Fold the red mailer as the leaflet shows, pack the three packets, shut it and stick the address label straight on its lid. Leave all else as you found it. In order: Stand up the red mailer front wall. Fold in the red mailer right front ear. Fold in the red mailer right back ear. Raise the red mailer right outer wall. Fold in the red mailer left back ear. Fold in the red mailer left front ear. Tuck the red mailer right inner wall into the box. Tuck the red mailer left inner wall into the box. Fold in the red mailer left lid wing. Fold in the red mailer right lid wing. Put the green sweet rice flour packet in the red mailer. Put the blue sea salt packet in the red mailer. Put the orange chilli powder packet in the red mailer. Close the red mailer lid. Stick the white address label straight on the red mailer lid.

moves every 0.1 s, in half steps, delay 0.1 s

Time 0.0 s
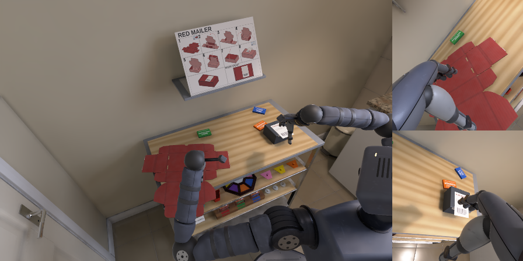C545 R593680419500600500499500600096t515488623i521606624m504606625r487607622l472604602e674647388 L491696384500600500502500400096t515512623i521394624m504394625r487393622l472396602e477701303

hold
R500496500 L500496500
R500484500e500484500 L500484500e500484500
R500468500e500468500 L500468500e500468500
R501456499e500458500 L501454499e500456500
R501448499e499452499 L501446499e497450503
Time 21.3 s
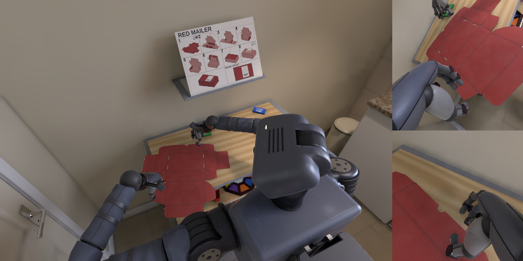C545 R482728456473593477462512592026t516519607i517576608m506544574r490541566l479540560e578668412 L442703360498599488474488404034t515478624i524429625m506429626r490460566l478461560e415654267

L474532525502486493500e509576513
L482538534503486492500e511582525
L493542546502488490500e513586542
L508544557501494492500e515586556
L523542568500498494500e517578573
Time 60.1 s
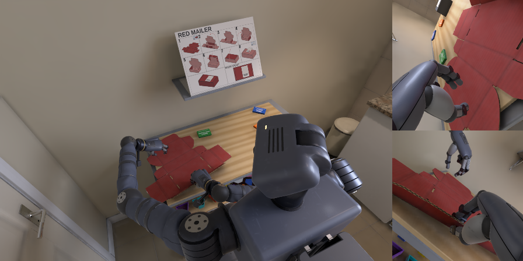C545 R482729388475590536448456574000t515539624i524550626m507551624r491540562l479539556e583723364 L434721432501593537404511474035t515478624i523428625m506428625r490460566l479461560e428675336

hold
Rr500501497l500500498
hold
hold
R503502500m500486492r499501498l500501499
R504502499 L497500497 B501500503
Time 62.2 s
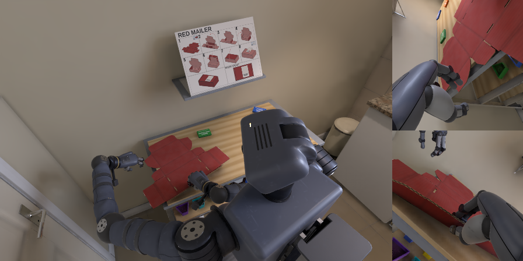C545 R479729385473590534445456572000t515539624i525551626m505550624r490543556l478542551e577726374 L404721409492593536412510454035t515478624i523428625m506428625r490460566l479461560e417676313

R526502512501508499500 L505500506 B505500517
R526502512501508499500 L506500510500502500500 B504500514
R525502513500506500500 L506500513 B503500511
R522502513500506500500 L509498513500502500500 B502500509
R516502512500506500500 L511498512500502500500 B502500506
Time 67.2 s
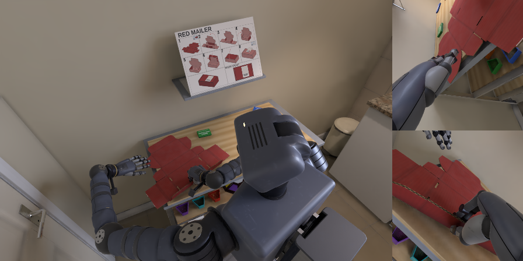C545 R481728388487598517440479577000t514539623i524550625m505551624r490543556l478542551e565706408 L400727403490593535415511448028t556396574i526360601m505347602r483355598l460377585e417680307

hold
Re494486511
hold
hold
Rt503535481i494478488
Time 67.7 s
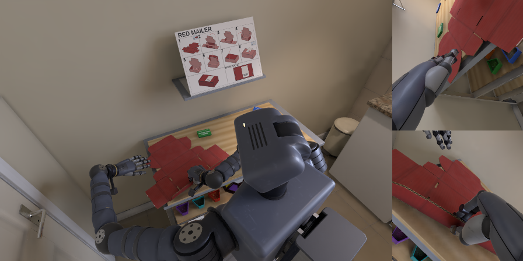C545 R481728388487598517440479577000t514539623i524550625m505551624r490543556l478542551e561698415 L400727403490593535415511448028t556396574i526360601m505347602r483355598l460377585e417680307

R500500500 L512502508
R501500499500498500500 L545514532500502503500
R503500500500496500500 L574528557500504506500
L581538562501504507500
L566544551500502506500e522518531
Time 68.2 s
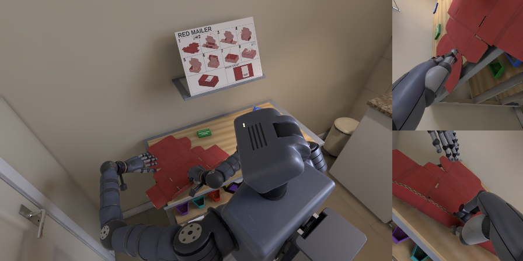C545 R481728388487598517439479576000t514539623i523550625m504551624r490543556l478542551e562698415 L411731411488593536414508450028t556396574i526359601m505347602r483355598l460377585e419682310

L537548526e516514521
L508546506501500501500
R499500499 L499540499
L500530497i501498497
hold
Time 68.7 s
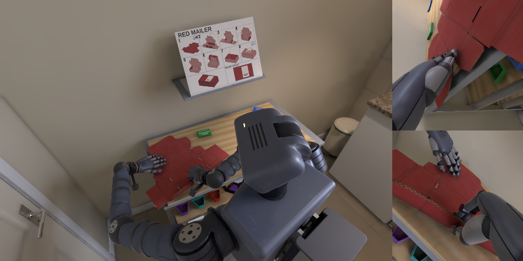C545 R481728388487598517439479576000t513539623i523551625m504551624r490543556l478542551e562698416 L417741416487592536414507450030t556396574i524356597m505347602r483355598l460377585e423686315

Lt499500501i504504504
L501516501t499500501i504501500
Li505504503
Lt501501501i506501500
R498494504495498497500 Li506504503
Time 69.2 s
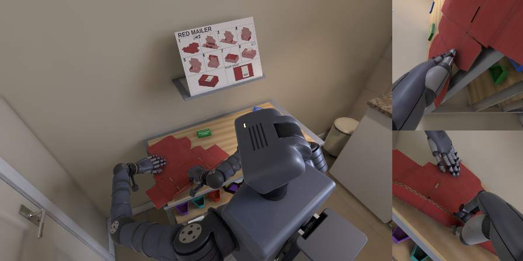C545 R481728388487598517439479576000t514539623i523551625m504551624r490543556l478542551e562698415 L417742416489592537414510450029t554395574i523356596m504347602r483355598l460377585e424687316

R492468512485500489500 Li507502500
R485442519478500482500 Li507504503
R477426528476500479500e465458518 Lt500501502i508502500
R472422535474500480500e462452518 Li507502499
R466424543476500482500e461444519 Li507503501
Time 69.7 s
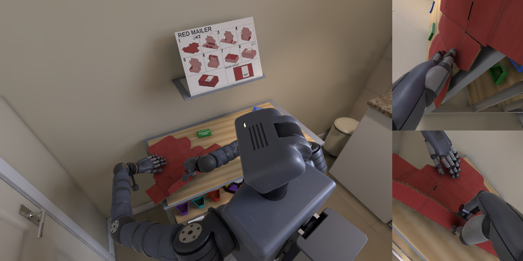C545 R478716392500600501438499578000t513539623i523550625m504551625r490543556l478542551e557693418 L417742416489592537414510450029t554395573i527355594m505347602r483355598l460377585e424687316

R460432549477498483500e463422527 Lt502503503i504503501
R456442555480498483500e468408531 Lt504503504i503502502
R454452560482500486500e473408527 Lt503503504i502501502
R451462562484502488500e473412518 Li501501503
R449470563485502489500m500486491e473424508 Lt505504504
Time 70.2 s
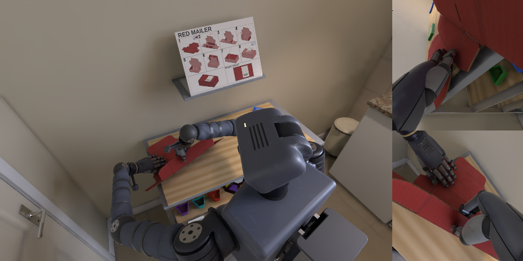C545 R469700404515597482439524575000t513539623i523551625m504551625r490543556l478542551e548673424 L417742416490593536414510450028t552394573i530356593m505347602r483355598l460377585e424687316

R448478565488500492500e468446497 Lt506505504i501502503
R462490547493500495500 Li500502504
R503504497503500503500t504534482m498488494e507498505 Lt507505504
R538518453511500509500e540500521 Lt506505504i500503504
R550528442513500512500e541506520 Lt506505504i499503504
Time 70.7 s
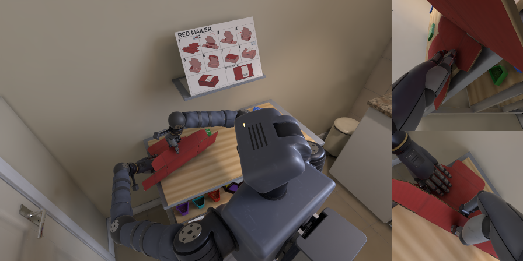C545 R463697411519595477440530574000t513540623i523551626m508552625r490543556l478542551e543661425 L418742416490593537414510450030t553395574i529354594m505347602r483355598l460377585e424687316

R541530450513500512500e532516512 Lt507506504
R535532455512500511500e524522506 Lt507505503i499503505
R528526462511498509500 Lt509505503
R515516478 Lt510505503i499505506
R505504493 Lt508505503i499506507
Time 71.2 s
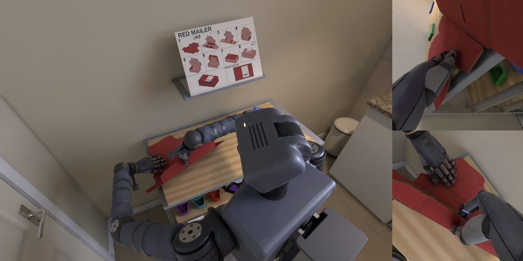C545 R472704399510599488438515577000t514540623i523551626m508552625r490543556l478542551e551665428 L418742416490592537414510450031t554396574i528354594m505347602r483355598l460377585e424687316

R500500500 Lt506505503i499506507
hold
R500500500 L488512489497498505500t506504503
R503502497501500501500t504533482m497487492 L461496468493488495500t506504502
R503504495 L433482445491480484500t505503502i500506506
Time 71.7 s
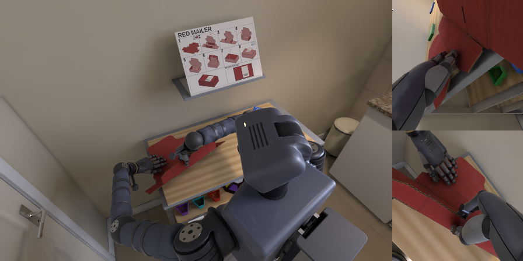C545 R473704399510599488438515577000t514540623i523551626m508552625r490543556l478542551e552666428 L418742416490593536414510450031t554397575i527355595m505347602r483355598l460377585e424687316

R502504496501500501500t505533482m499486491 L419482433493480480500t501500500i500505505
R506512492501500501500m502484490 L416490433496482480500t499497498i500499498
R523544474507500505500 L418496434496482480500t496497498i500496496
R533572462511500509500m500485491 L428498443495484483500i500496496
R527576468509500508500m498487492 L460498466t500499499
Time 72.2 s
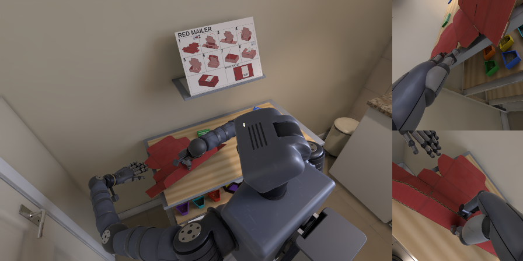C545 R475709396507599491438511577000t514539623i523551625m506551625r490543556l478542551e553668427 L398739399502595530427521436030t558398575i526359599m505347602r483355598l460377585e420685308

R517570480505500506500e512534492 L488498489499498499500t500499499
R511566485503500503500m497488493 Lt499499500
R509556489503498503500 Lt499500500
R505532493 Lt501500500
R501510499500500500500i494478489m499486492 Lt499500500
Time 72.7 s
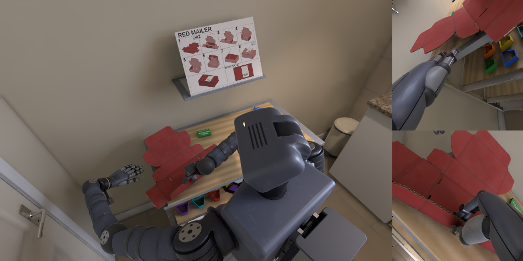C545 R479727390502600497437503578000t514539623i523551625m506551625r490543556l478542551e556678425 L393739395504596529430523433030t556396574i526357597m505347602r483355598l460377585e419684308

L500500500t499500500
hold
R500502500496498496500 L507502507500500497500
R495504507484498485500 L528506526502498496500e502504509
R492504512472496477500 L548512545500498494500
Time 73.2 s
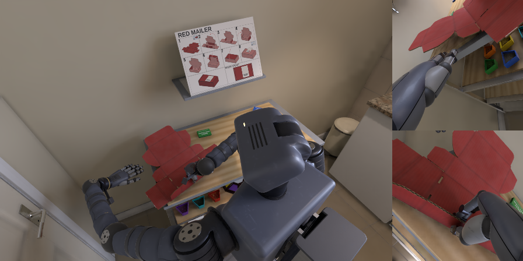C545 R479728390504600495437506578000t514539623i524550626m506551625r490543556l478542551e556679425 L394739396505596529430524432030t555396574i526357597m505347602r483355598l460377585e419684308

R489506515468496473500 L556514552500498494500
R488508516466496471500 L558514553502498493500
R489510515465498470500 L558514553502498493500
R489512515462500469500 L556514552501498492500
R489512515462500469500 L556514552502498493500
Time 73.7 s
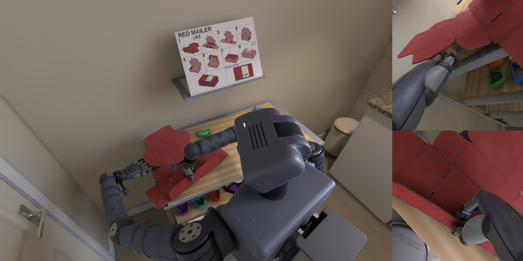C545 R477729392529590467442544569000t514538624i524550625m506550624r490543556l478542551e553677425 L409742410510595530433529431030t555396574i526357597m505347602r483355598l460377585e423687314

R491514514462500469500t505535481i494480489m499488493 L556512552502498493500i500499499
R492514512465500470500 L558512553502498493500e525508534
R492516512465500470500 L551510546502498493500i501499499e521504532
R492518512464498468500 L529506527i500501500
R495516510468498473500 L511500506i500501500
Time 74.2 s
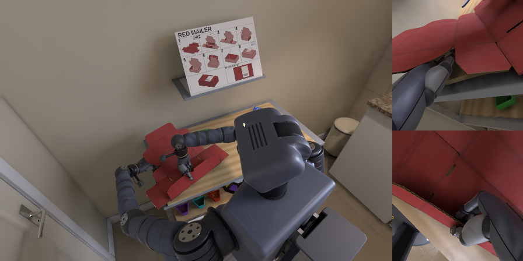C545 R476731395550563440460578548000t514537624i523549625m503549624r490543556l478542551e544678419 L424746422516594531436534431030t555396574i527356596m505347602r483355598l460377585e430690324

R497512505481500485500 L506490492499500496500
Rt507538480i495483491m502487489 L514482485498502491500
L517476483496504493500
L520476480496506496500
L520482480493508495500t502500500
